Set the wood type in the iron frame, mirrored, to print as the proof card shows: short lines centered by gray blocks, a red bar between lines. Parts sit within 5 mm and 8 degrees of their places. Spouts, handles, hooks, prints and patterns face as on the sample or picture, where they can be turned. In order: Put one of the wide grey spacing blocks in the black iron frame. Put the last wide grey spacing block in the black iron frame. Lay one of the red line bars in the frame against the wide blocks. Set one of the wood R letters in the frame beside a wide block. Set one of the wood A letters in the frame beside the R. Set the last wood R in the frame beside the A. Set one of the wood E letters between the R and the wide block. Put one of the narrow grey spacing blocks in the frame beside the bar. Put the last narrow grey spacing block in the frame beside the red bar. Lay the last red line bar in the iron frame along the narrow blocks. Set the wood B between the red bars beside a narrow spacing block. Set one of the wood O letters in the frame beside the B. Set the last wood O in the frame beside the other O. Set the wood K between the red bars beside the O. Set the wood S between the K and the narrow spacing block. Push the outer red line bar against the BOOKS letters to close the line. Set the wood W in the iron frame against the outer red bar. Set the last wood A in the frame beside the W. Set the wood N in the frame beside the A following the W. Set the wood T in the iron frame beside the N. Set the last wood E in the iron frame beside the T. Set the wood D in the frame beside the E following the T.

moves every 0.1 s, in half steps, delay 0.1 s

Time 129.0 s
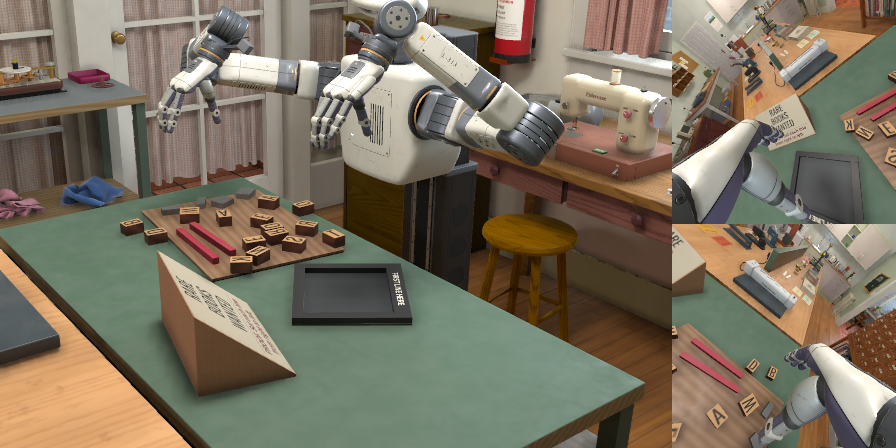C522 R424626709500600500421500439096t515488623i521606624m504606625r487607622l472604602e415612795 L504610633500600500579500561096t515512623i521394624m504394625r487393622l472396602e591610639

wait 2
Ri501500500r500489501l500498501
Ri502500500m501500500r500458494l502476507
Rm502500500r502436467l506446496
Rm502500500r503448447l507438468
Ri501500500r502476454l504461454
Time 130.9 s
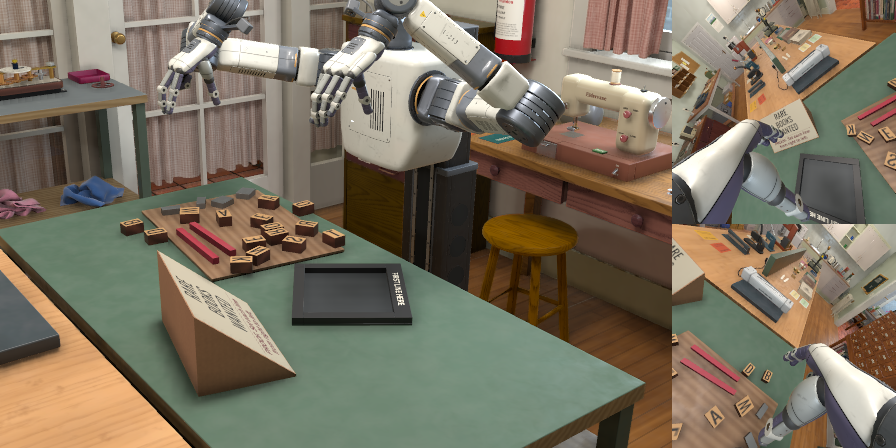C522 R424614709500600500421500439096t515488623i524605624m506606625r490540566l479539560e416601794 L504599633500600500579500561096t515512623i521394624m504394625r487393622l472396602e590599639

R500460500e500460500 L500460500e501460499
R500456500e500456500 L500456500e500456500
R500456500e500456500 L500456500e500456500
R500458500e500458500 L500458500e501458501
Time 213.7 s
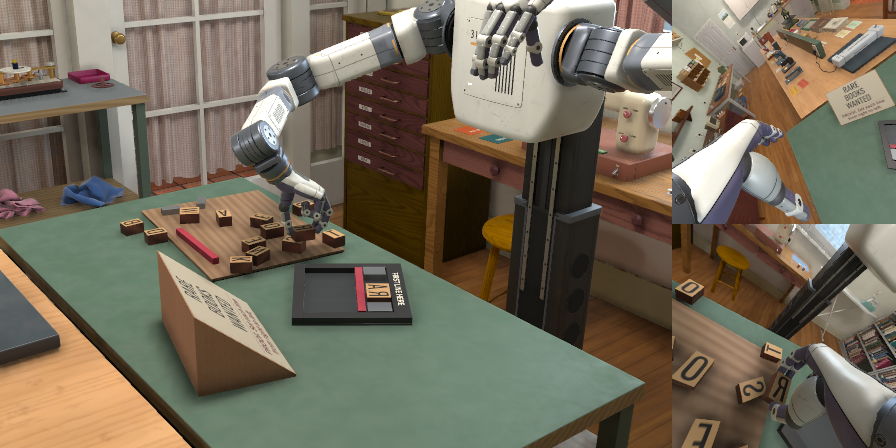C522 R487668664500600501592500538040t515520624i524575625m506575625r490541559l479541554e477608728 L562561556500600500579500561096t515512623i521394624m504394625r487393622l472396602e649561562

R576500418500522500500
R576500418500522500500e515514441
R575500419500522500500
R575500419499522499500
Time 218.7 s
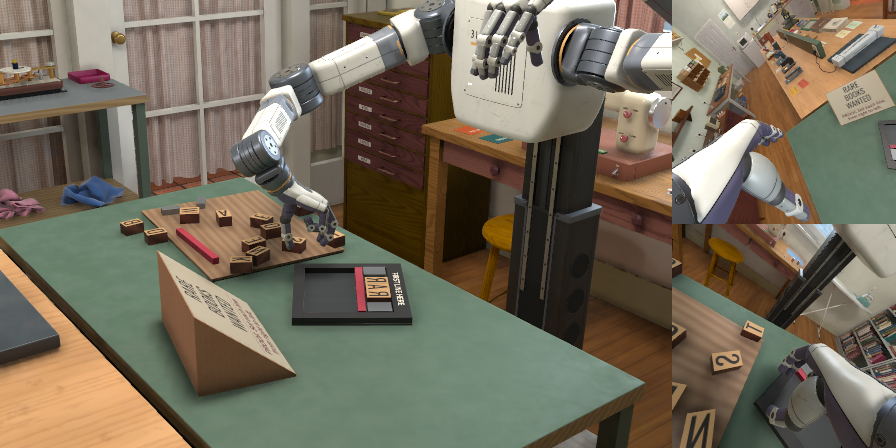C522 R485669651500600500591500540051t515514624i524580625m507580626r490540566l478539560e479609714 L562561556500600500579500561096t515512623i521394624m504394625r487393622l472396602e649561562

R410506565500472500500e484470518
R413508562500474500500e484462515
R422508554501476501500e488470508
R437508543501480501500e496486507
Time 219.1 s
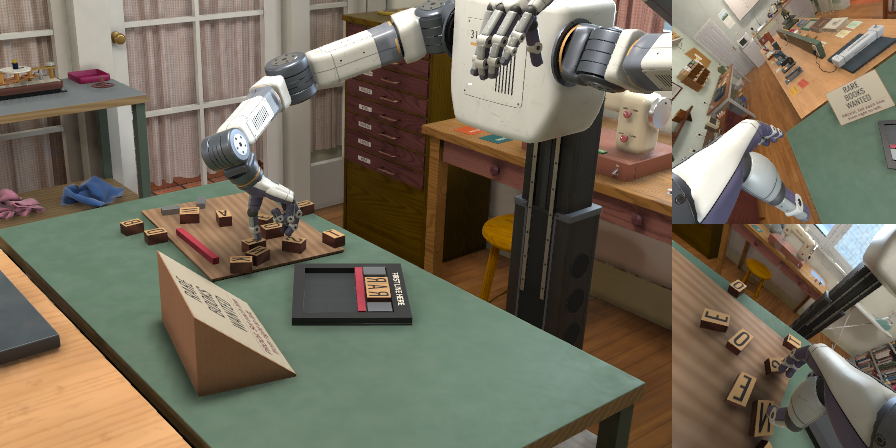C522 R467670664500600499583500556051t515514624i524580625m507580626r490540566l478539560e477603719 L562561556500600500579500561096t515512623i521394624m504394625r487393622l472396602e649561562

R456506531501486501500e497494503
R470506522500492500500
R486504509500496500500
R495500503
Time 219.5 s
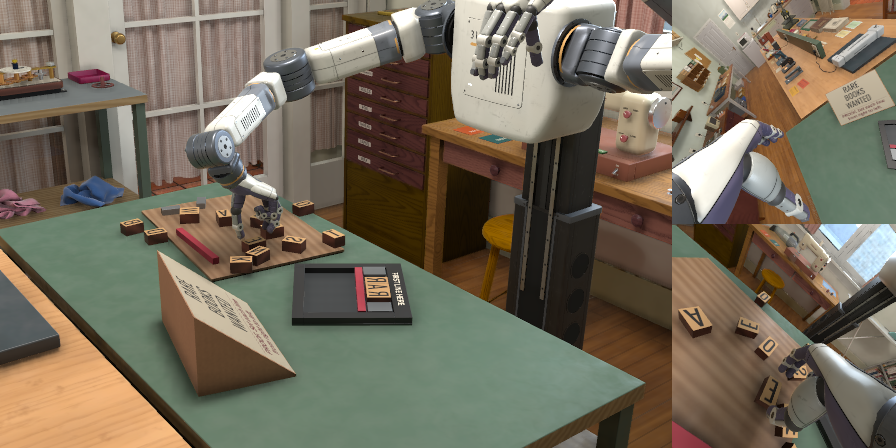C522 R459671670500600500577500563051t515514624i524580625m507580626r490540566l478539560e476601719 L562561556500600500579500561096t515512623i521394624m504394625r487393622l472396602e649561562

hold
hold
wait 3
R500514500
R500526500
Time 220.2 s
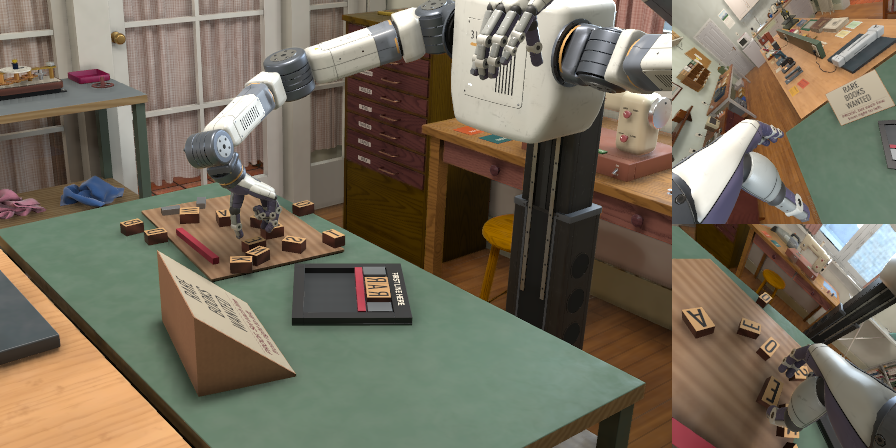C522 R459671670500600500577500564051t515514624i524580625m507580626r490540566l478539560e476601719 L562561556500600500579500561096t515512623i521394624m504394625r487393622l472396602e648561562

R500532500
R500526500t500506500i500495500m500495500
R500518500
R500510500i500495500m500495500
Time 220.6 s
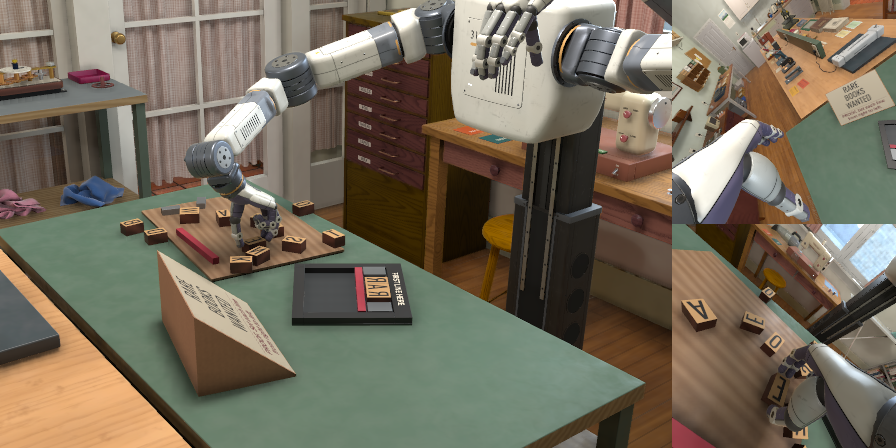C522 R459677670500600500577500564044t515518624i524576625m507576626r490540566l478539560e477604718 L562561556500600500579500561096t515512623i521394624m504394625r487393622l472396602e648561562

Rt500504500i500495500m500494500
Rt500501500i499500500m500499499
Rt500505499i499499500m500497499r500500498l501500498
R500500500t500506499m500498499r500500497
R500490500t500506499i500497499l501500497
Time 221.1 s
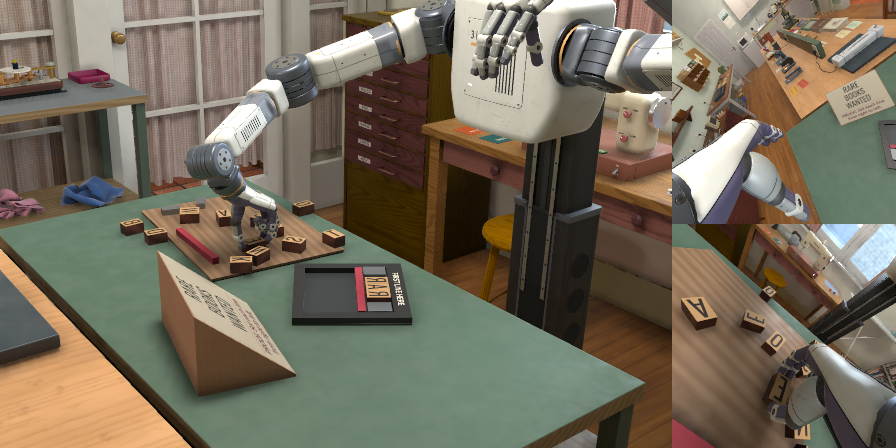C522 R459677670500600500577500564041t515519624i523575625m507575625r490540565l479539559e477604718 L562561556500600500579500561096t515512623i521394624m504394625r487393622l472396602e648561562

R500478500i500497500r500500497l501500497
R500466500r500500497
R500462500m500497499l500501498
R500472500
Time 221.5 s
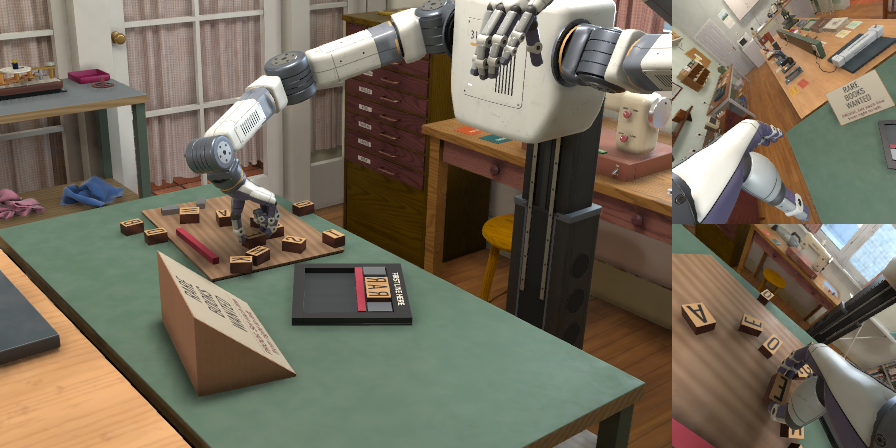C522 R459673670500600500577500564040t515519624i524575625m507575625r490540562l479539556e476603719 L562561556500600500579500561096t515512623i521394624m504394625r487393622l472396602e648561562

Rr500501498l500501498
hold
hold
R515496492500504500500
R533490481500510500500
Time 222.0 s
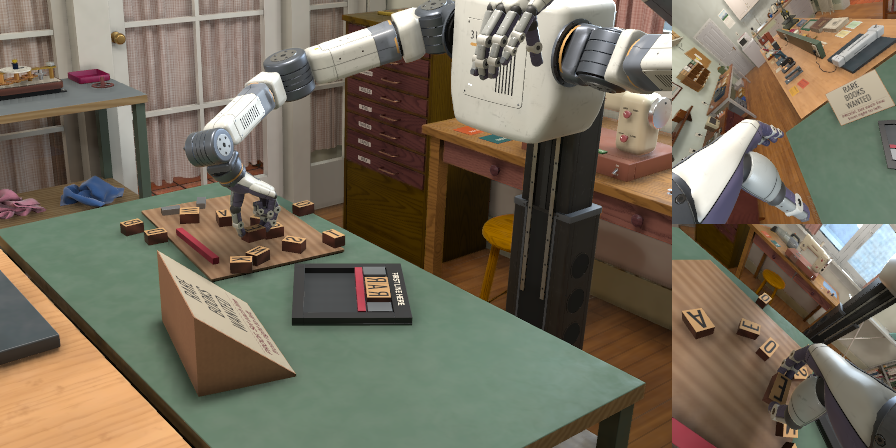C522 R459670670500600500577500563040t515519624i524575626m507574625r490541560l479540554e476602720 L562561556500600500579500561096t515512623i521394624m504394625r487393622l472396602e648561562

R555488469500516500500e500500500
R571490459500522500500e501504499
R588494450500526500500e504510496
R599498443500530500500e507518493
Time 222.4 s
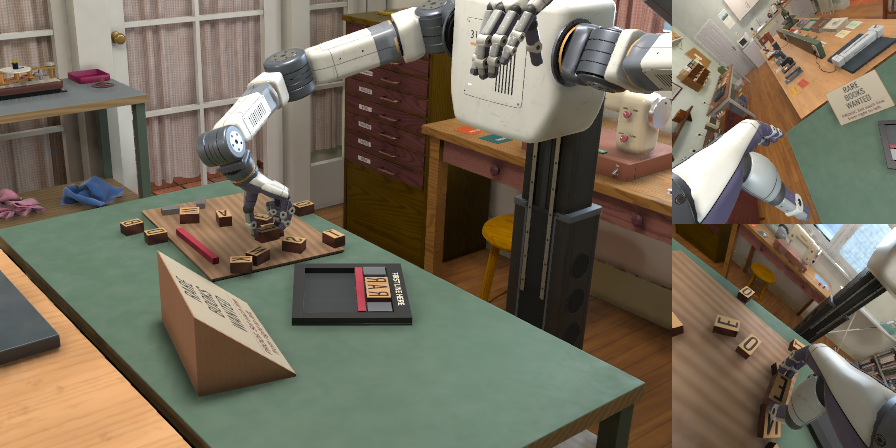C522 R468669664500600500583500556040t515519624i524575626m507574625r490541559l479540554e476602720 L562561556500600500579500561096t515512623i521394624m504394625r487393622l472396602e649561562

R606498439500532500500
R608498439499532499500
R608500439499534499500
R607500440499534499500
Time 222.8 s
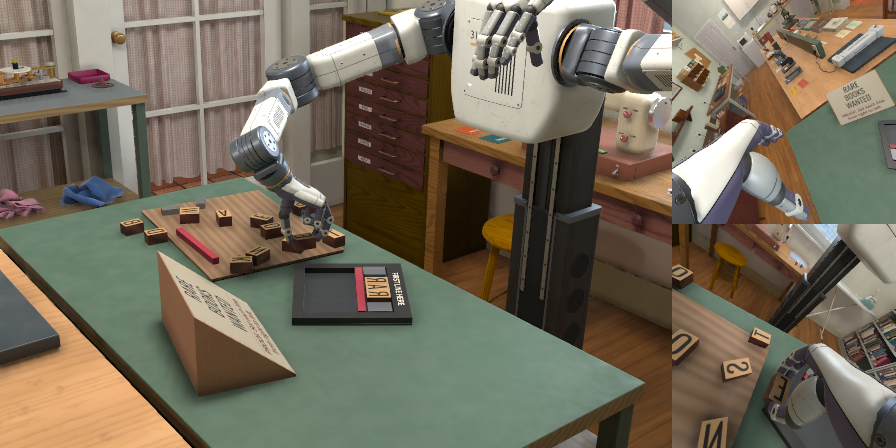C522 R488668653499600500593501537040t515519624i524575626m507574625r490541559l479540554e478606718 L562561556500600500579500561096t515512623i521394624m504394625r487393622l472396602e648561562

R607500440500534500500e514520472
R604502440500532500500e515516468
R589504448499528499500
R573506458499522499500
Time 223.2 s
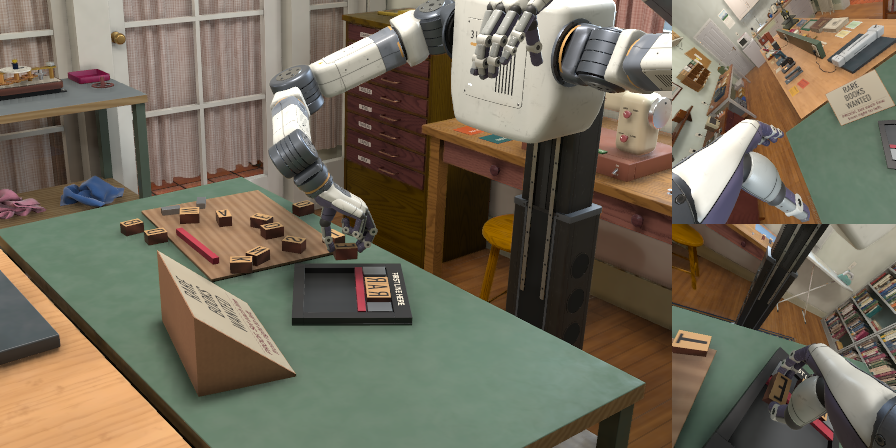C522 R512668640499600501599501514040t515519624i524575626m507574625r490541559l479540554e481611711 L562561556500600500579500561096t515512623i521394624m504394625r487393622l472396602e649561562

R549508472499516499500
R533514481500510500500
R515522489500506500500
R507526493
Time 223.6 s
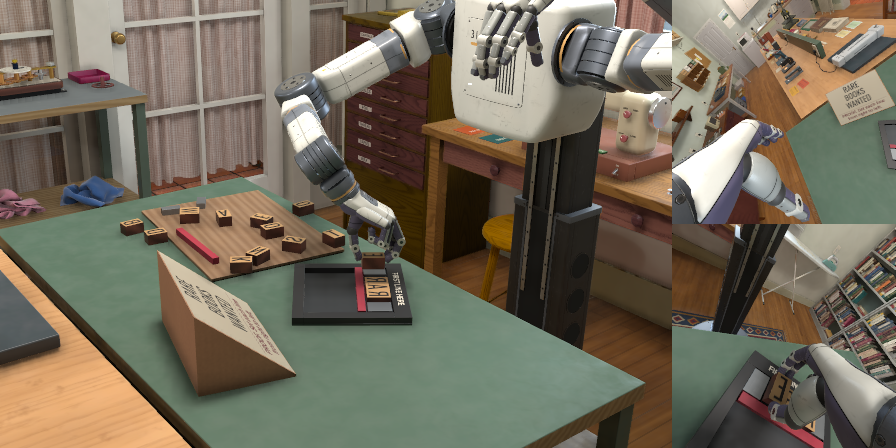C522 R520670635500600500600500504040t515519624i524575626m507574625r490541559l479540554e483613709 L562561556500600500579500561096t515512623i521394624m504394625r487393622l472396602e649561562

R501524496499500499500
R500518494
R498514496
R499514499
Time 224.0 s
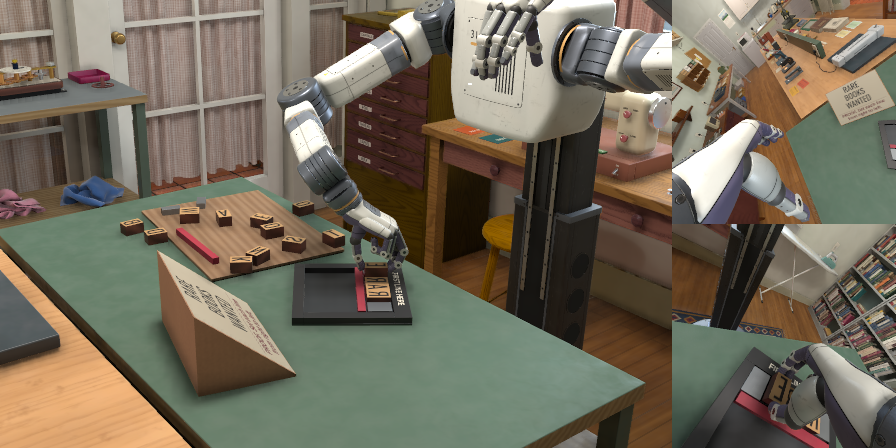C522 R521675633500600500600500503040t515519624i524575626m507574625r490541559l479540554e485616708 L562561556500600500579500561096t515512623i521394624m504394625r487393622l472396602e649561562

R500514500
R500512500
R500508500
Rt500504500i500498500m499498500r500501499
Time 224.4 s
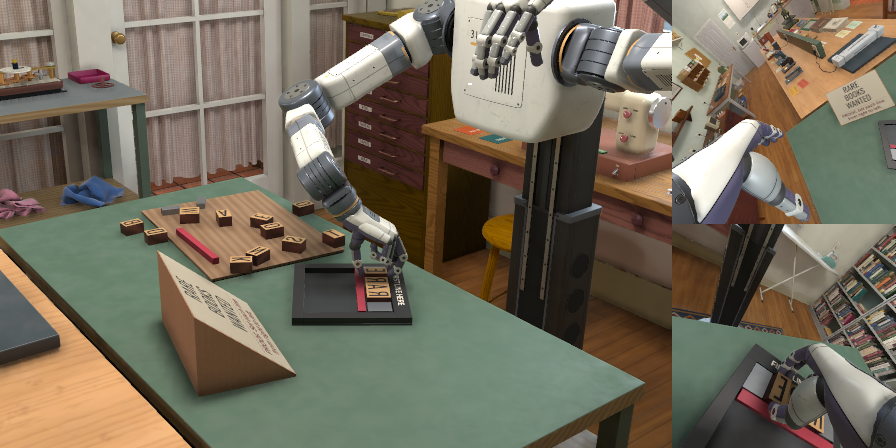C522 R521677633500600500600500503040t515519624i524575626m507574625r490541559l479540554e485617707 L562561556500600500579500561096t515512623i521394624m504394625r487393622l472396602e649561562

Rt500501500i500499500m500499500r500501500
Rt500499500i500501500m500501500r500499500
Rt500497500i500503500m501503500r500499500
Ri500503500m500503500
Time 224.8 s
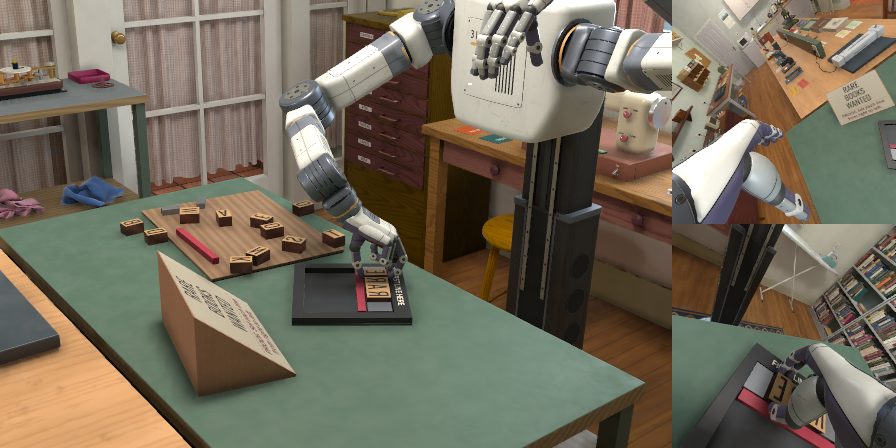C522 R521678633500600500600500503042t515518624i524575626m507575625r490541559l479540554e486617707 L562561556500600500579500561096t515512623i521394624m504394625r487393622l472396602e649561562

hold
Rr500500502l500500502
Ri500501500
hold
Rr500500502l500500502
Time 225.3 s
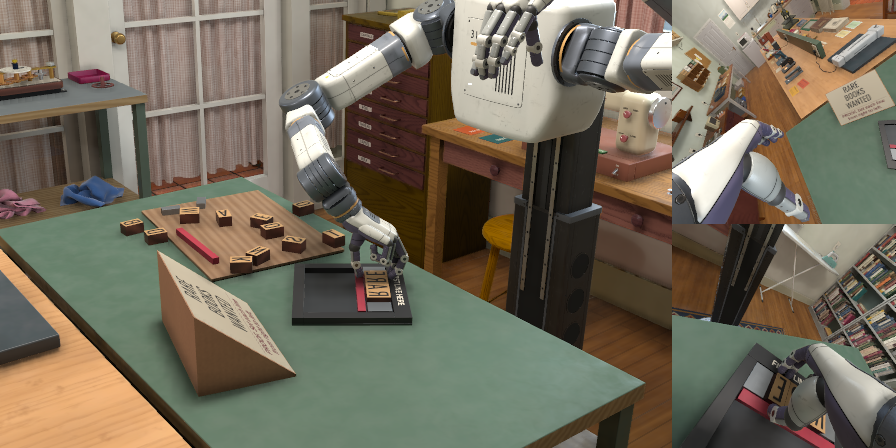C522 R521678633500600500600500503047t515516624i524578626m507578625r490540562l478540556e486617707 L562561556500600500579500561096t515512623i521394624m504394625r487393622l472396602e649561562

hold
Rr500500502
Rr500500502l500500502
hold
Rr500500502
Rr500500502
Rl501499501
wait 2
R500494500
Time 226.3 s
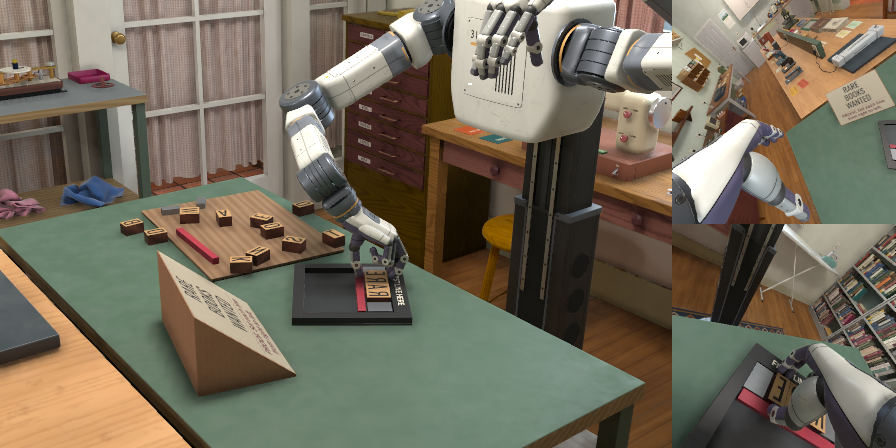C522 R521678633500600500600500503047t515516624i524578626m507578625r491540566l479539559e486617707 L562561556500600500579500561096t515512623i521394624m504394625r487393622l472396602e649561562

R500488500
R500480500
R499478501500502500500t500505500i500494500m500495500
R491480508500510500500
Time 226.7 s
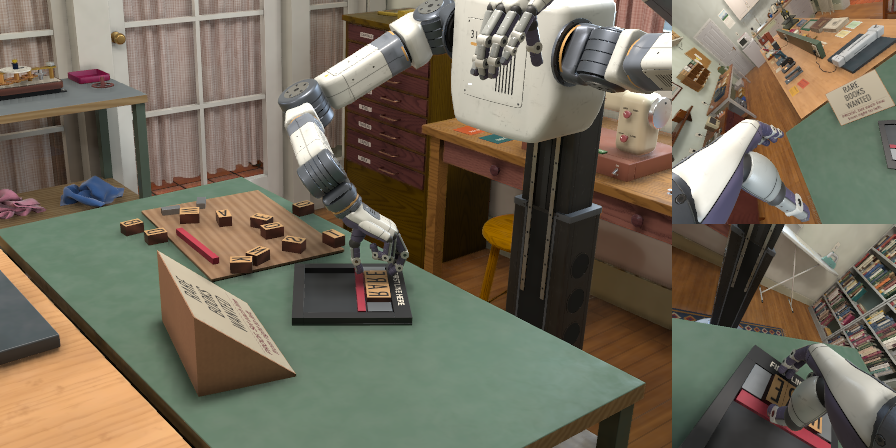C522 R521675633500600500600500503047t515516624i524578626m507578625r491540566l479539559e485616707 L562561556500600500579500561096t515512623i521394624m504394625r487393622l472396602e649561562

R481486515500522500500t500505500m500495500e483488534
R466490526500536500500t500504500i500495500m500495500
R455490535500546500500t500504500m500496500
R444492544500558500500t500501500i500499500m500499500
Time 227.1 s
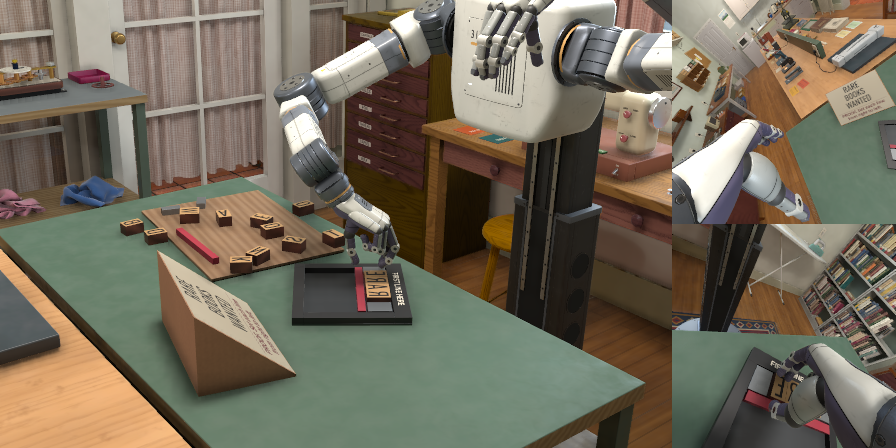C522 R517672636500600500599500486034t515522624i524571626m506571625r491540566l479539559e482614714 L562561556500600500579500561096t515512623i521394624m504394625r487393622l472396602e649561562

R439494547500566500500t500504499i500497499m500498499r500500499
R435494552500572500500t500499500i500499500m500499500r499500500
R435494552500572500500t500504499i500497499m500497499r500500499
R435494552500572500500t500504500i500497500r500500497l500500498e500474605
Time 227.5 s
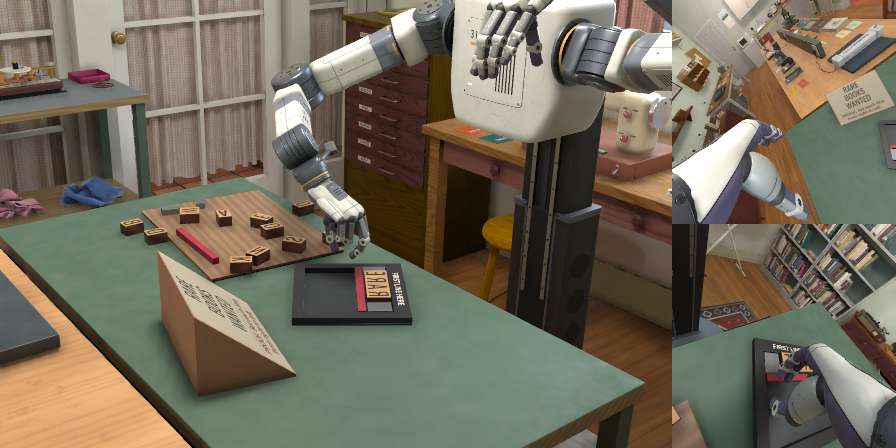C522 R505671646500600500583500444029t515524624i524568625m506569625r490540566l479539559e479613734 L562561556500600500579500561096t515512623i521394624m504394625r487393622l472396602e649561562

R436496550500570500500t500505499m500498499
R435496552500570500500t500499501i500502501m500501501r500500501l500500501
R436496550500570500500i500503500
R433496551500572500500
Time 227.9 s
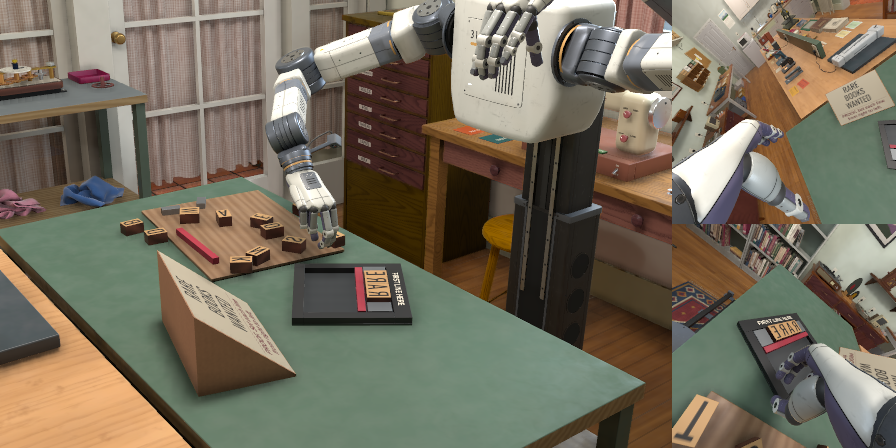C522 R492670656500600500548500412025t515527624i524567625m506568625r490540564l479539558e480608754 L562561556500600500579500561096t515512623i521394624m504394625r487393622l472396602e649561562

R435498552500572500500t500499500
R433498551500572500500
R436498550500570500500
R433498551500572500500
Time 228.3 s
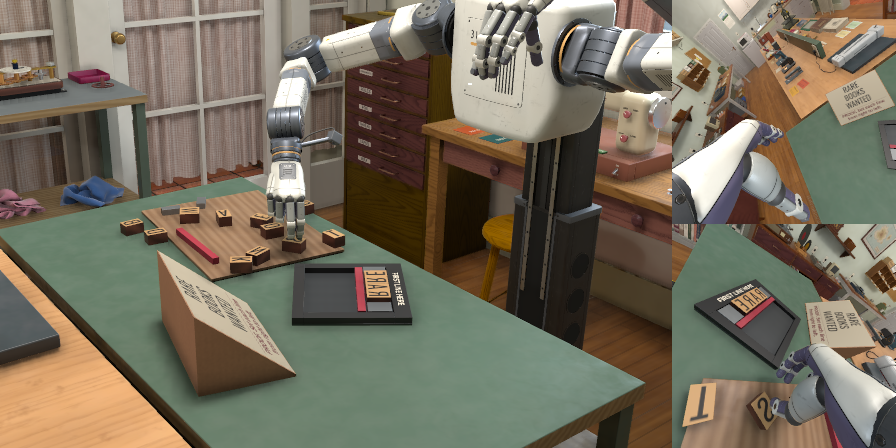C522 R479669666500600500501500400028t515525624i524569625m506568625r490540566l479539560e484603768 L562561556500600500579500561096t515512623i521394624m504394625r487393622l472396602e649561562

R433498551500572500500
R435500552500572500500
R436500550500572500500
R433500551500574500500
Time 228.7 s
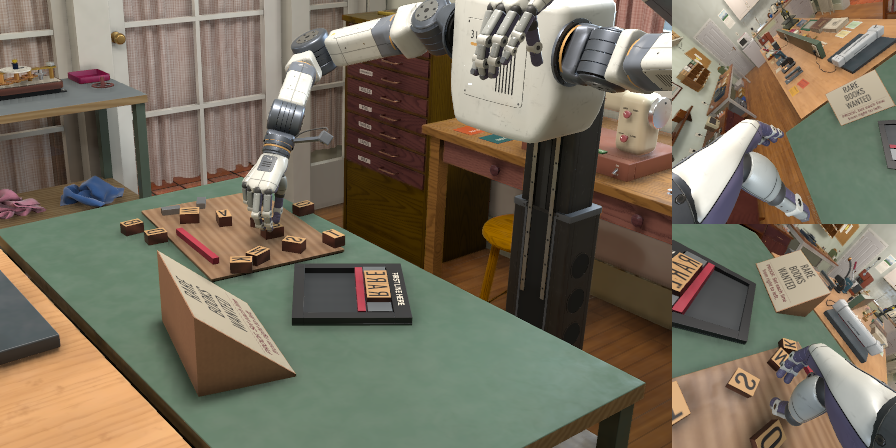C522 R465669677500600500449500414029t515525624i524569625m506568625r490540566l479539560e489600778 L562561556500600500579500561096t515512623i521394624m504394625r487393622l472396602e649561562

R433500551500572500500
R433500551500572500500e503498505
R433500551500572500500
R435500549500572500500
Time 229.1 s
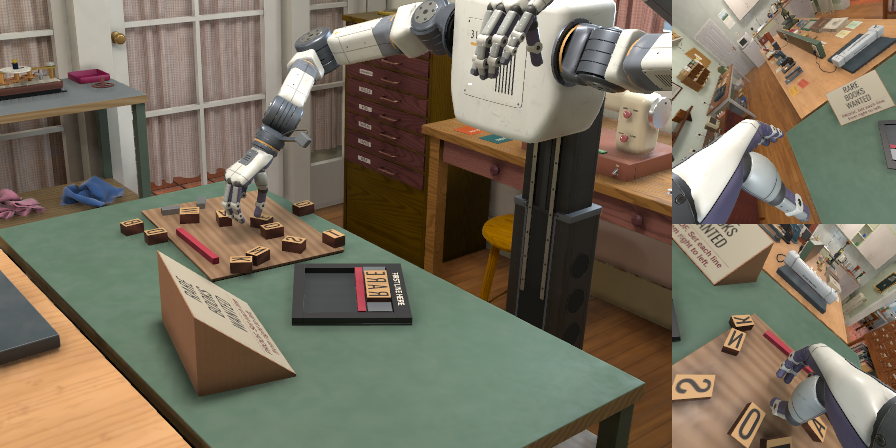C522 R451669688500600500414500448029t515525624i524569625m506568625r490540566l479539560e490600780 L562561556500600500579500561096t515512623i521394624m504394625r487393622l472396602e649561562

R438502549500572500500
R436504550501572501500
R435504552501572501500
R435506549500572500500
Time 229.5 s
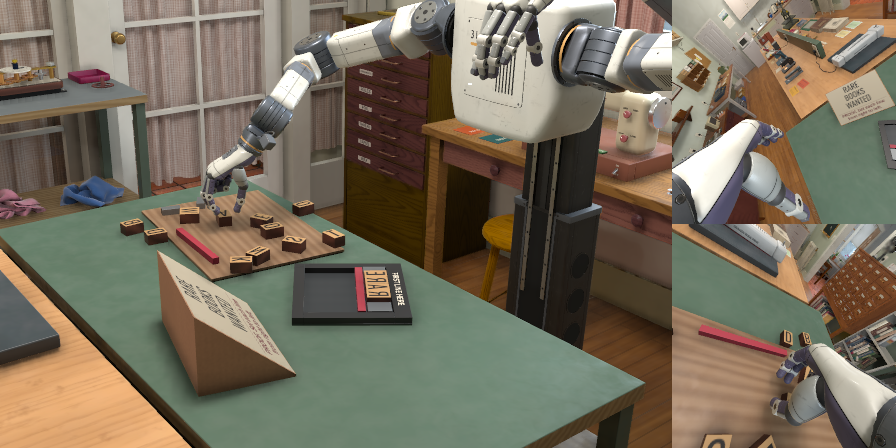C522 R439669697500600500400500495029t515525624i524569625m506568625r490540566l479539560e490603777 L562561556500600500579500561096t515512623i521394624m504394625r487393622l472396602e649561562

R435506549500570500500
R435504549500570500500e485518463
R435504552501570501500e482516457
R433504551501572501500e480514453
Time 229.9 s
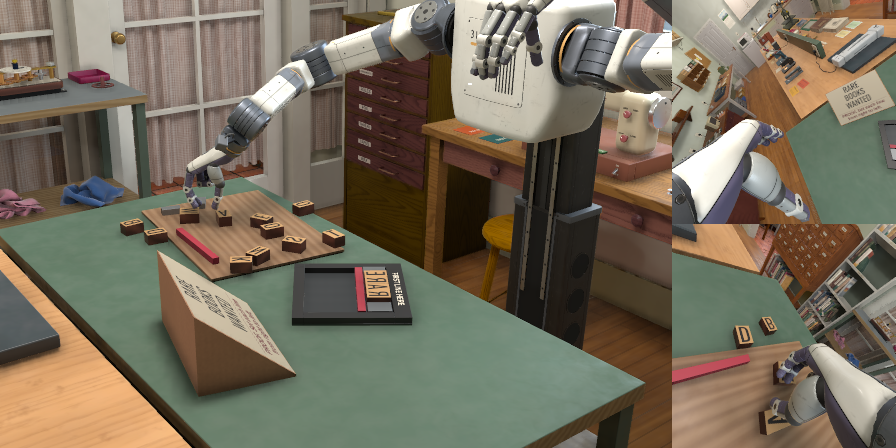C522 R426670707500600499409500542029t515525624i524569625m506568625r490540566l479539560e487607770 L562561556500600500579500561096t515512623i521394624m504394625r487393622l472396602e649561562

R436504550503570500500e483520447
R435502549500570500500e480520439
R436502548500568500500e481516437
R446504543500560500500e480508439
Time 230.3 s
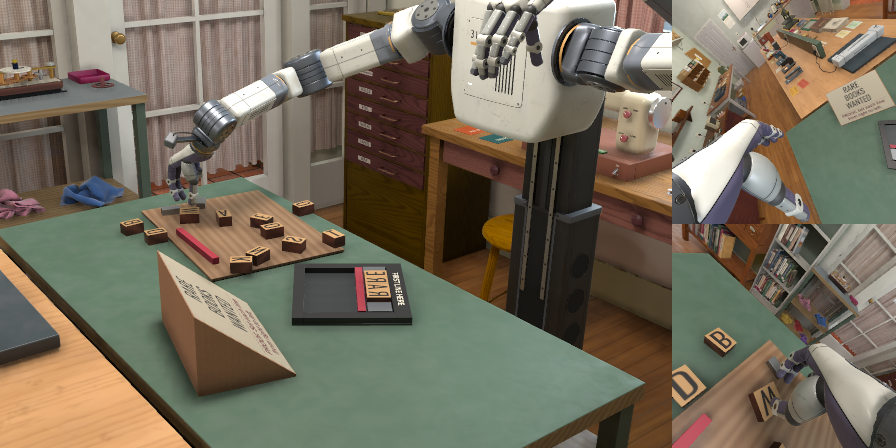C522 R415671716500600499434501575029t515525624i524569625m506568625r490540566l479539560e485610763 L562561556500600500579500561096t515512623i521394624m504394625r487393622l472396602e649561562

R457502534501550501500
R470502524501536501500
R478500515501522501500
R489500509500510500500
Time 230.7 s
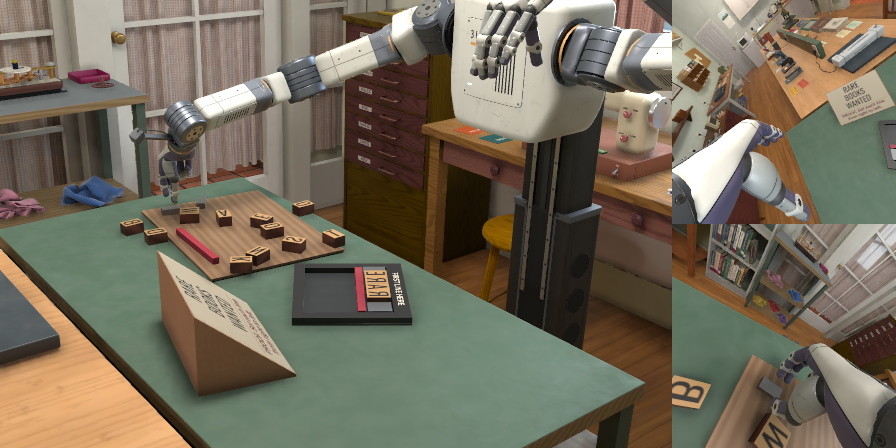C522 R406672723500600500462500592029t515525624i524569625m506568625r490540566l479539560e481611751 L562561556500600500579500561096t515512623i521394624m504394625r487393622l472396602e649561562

hold
hold
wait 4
R499510499
R497520500501502501500
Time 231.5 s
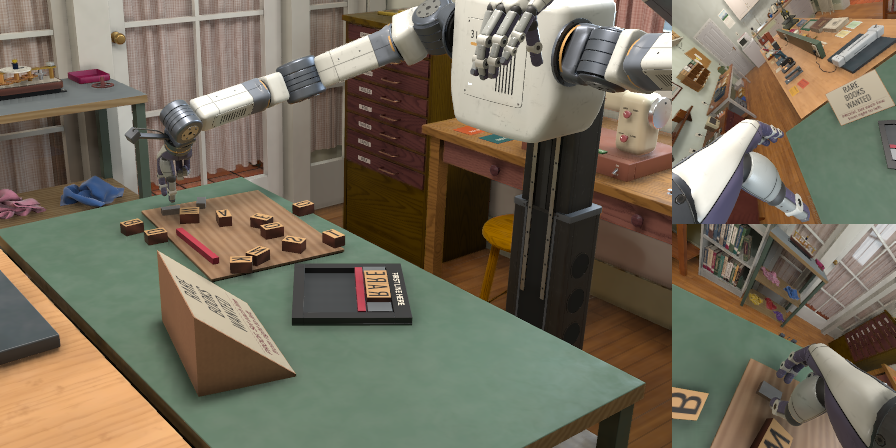C522 R406671723500600500463500593029t515525624i524569625m506568625r490540566l479539560e481611750 L562561556500600500579500561096t515512623i521394624m504394625r487393622l472396602e649561562

R499530499
R500532500
R500530500
R500524500t500505500i500496500m500495500
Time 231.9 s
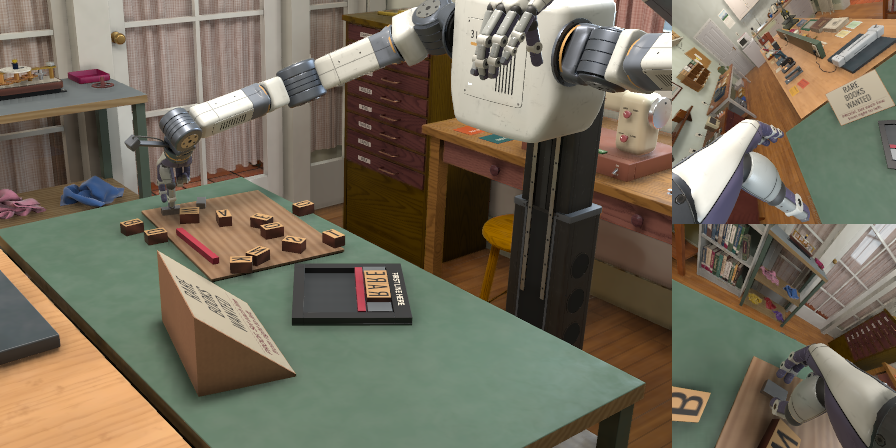C522 R406676723499600500464500593029t515525624i524569625m506568625r490540566l479539560e481613748 L562561556500600500579500561096t515512623i521394624m504394625r487393622l472396602e649561562

R500514500
R500508500t500505500i500496500m500494500
R500504500t500504500i500496500m500494500
Rt500501500i500496500m500497500
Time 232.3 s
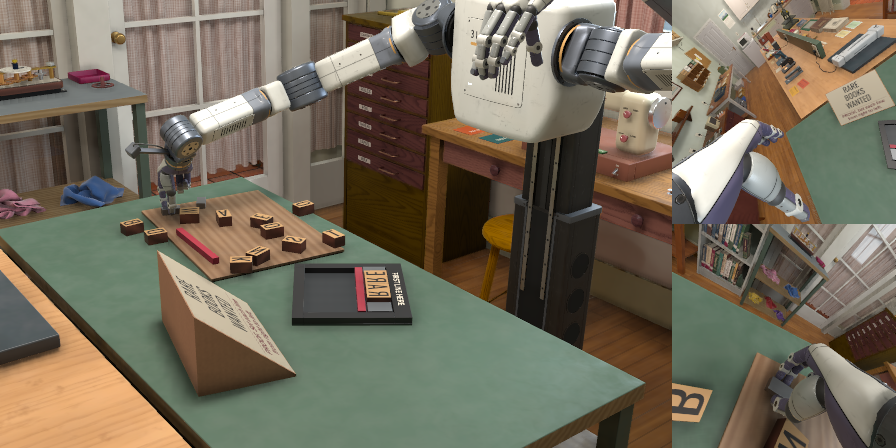C522 R405680723499600500464500593020t515530624i524565625m506563626r490540566l479539560e481614747 L562561556500600500579500561096t515512623i521394624m504394625r487393622l472396602e649561562

Rt500499500i500496500m500500499
R500500500t500503499i499500500m500497499
R500490500t500508498i499499499m500495498r500500499l500500499
R500478500t501511497i499498499m499494498r500500497l501500497
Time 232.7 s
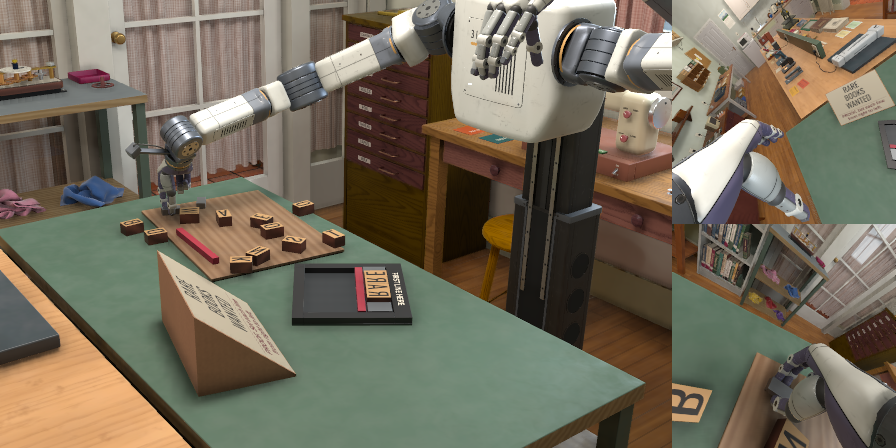C522 R406680723499600500464500593019t515529625i524562625m507563625r490540566l479539560e482614747 L562561556500600500579500561096t515512623i521394624m504394625r487393622l472396602e649561562

R500466500i500497499
R500462500t500509498r500500497
R500472500m500495498r500500497l500500497
hold
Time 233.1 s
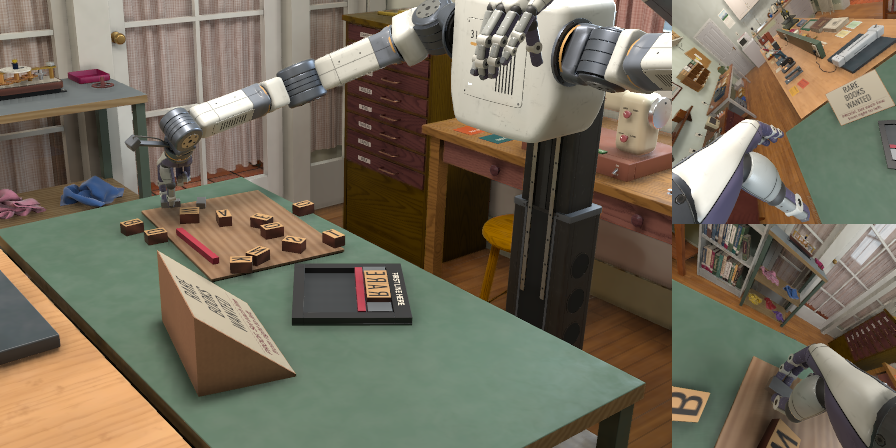C522 R406674723499600500464500593017t516531624i523563625m506562625r490540563l479539557e481612749 L562561556500600500579500561096t515512623i521394624m504394625r487393622l472396602e649561562

Rr500500497
Rr500500497l500501498
hold
R507498493500494500500
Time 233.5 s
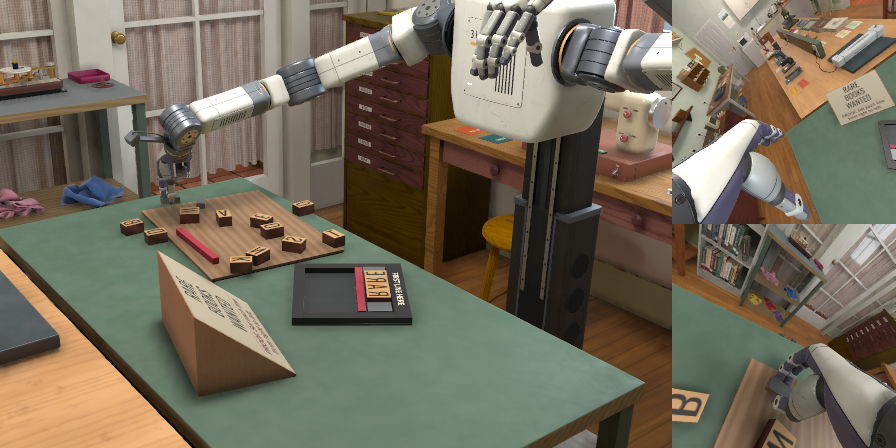C522 R406673723499600500464500593017t516531624i524563625m506562625r491540559l479540554e481612749 L562561556500600500579500561096t515512623i521394624m504394625r487393622l472396602e649561562

R519494479500486500500r499501498l500501498
R535492461500472500500
R549492442500460500500
R564494426501448499500r500502499l500501499e509498535
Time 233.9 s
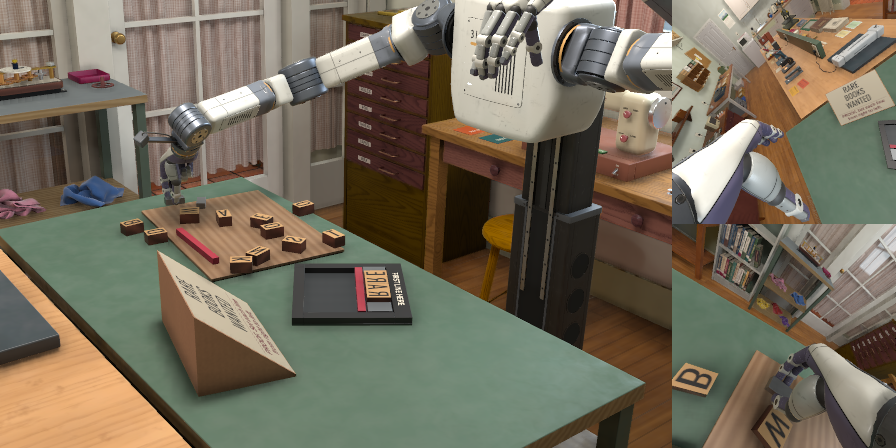C522 R410672718499600500452499588017t516531624i524563625m506562625r490541557l478541552e482612752 L562561556500600500579500561096t515512623i521394624m504394625r487393622l472396602e649561562

R576496412501438499500e509496532
R582496405499432499500e509498526
R586496400499430499500e508502518
R585498402499430499500e505504510
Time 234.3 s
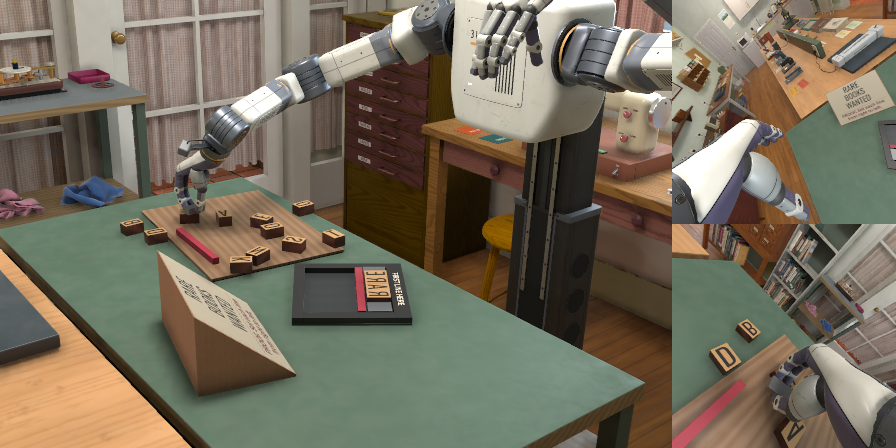C522 R425671701499600500421499561017t516531624i524563625m506562625r490542556l478542551e484612758 L562561556500600500579500561096t515512623i521394624m504394625r487393622l472396602e649561562

R586498400499428499500e501504501
R586500400500428500500e501506496
R584498400500430500500e499506486
R585500399499430499500e497508479
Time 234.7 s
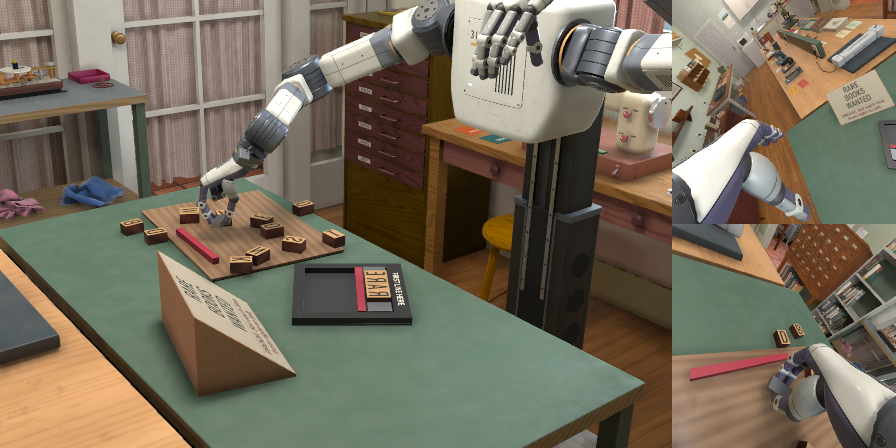C522 R442671681499600500401499517017t516531624i524563625m506562625r490542556l478542551e484613759 L562561556500600500579500561096t515512623i521394624m504394625r487393622l472396602e648561562

R585500399499430499500e496510475
R585500402499430499500e495510469
R585500402500430500500e495510463
R586500400500430500500e495510458
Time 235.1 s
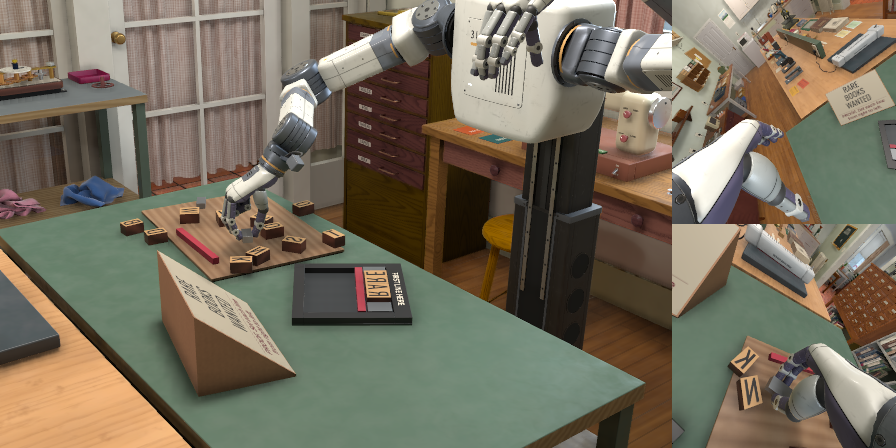C522 R458671662500600500405500470017t516531624i524563625m506562625r490542556l478542551e484615754 L562561556500600500579500561096t515512623i521394624m504394625r487393622l472396602e649561562

R586502400499430499500t499508498i500496499e493510451
R584502400499430499500e493508445
R584504400499430499500e494506438
R585504402500430500500e495502431
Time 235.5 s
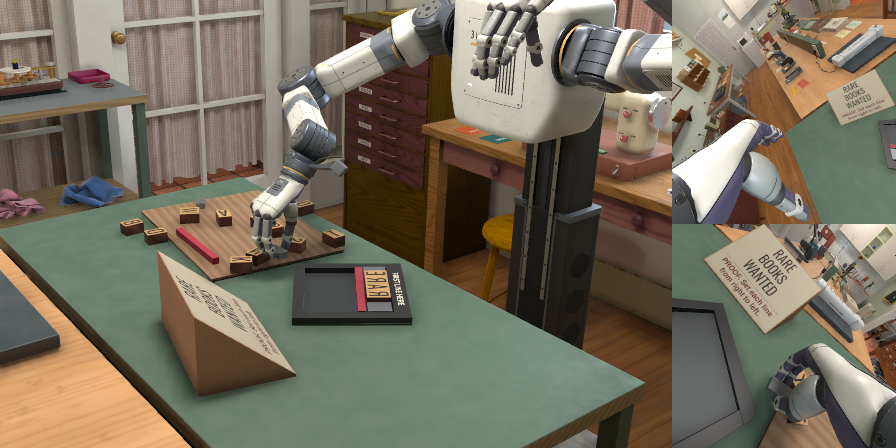C522 R475671642500600500429500429017t515530624i524563625m506562625r490542556l478542551e482617744 L562561556500600500579500561096t515512623i521394624m504394625r487393622l472396602e649561562

R586506400500428500500e496500424
R585504402499430499500e497496419
R582504402499430499500e501492412
R576502409499436499500e504488412
